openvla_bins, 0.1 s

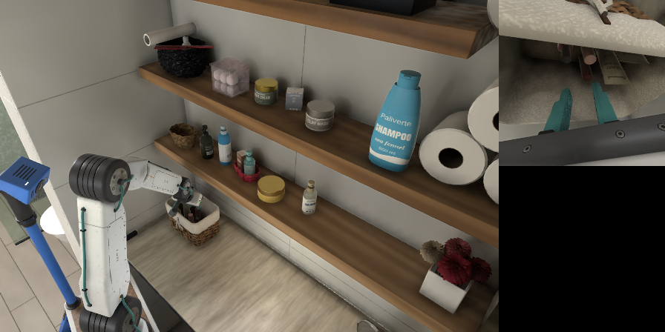R -232 167 1493, 15 42 89, -95 -20 25, 30. Camera 1137, -2 -81 -59

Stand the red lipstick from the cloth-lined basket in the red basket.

129 127 130 125 133 134 62
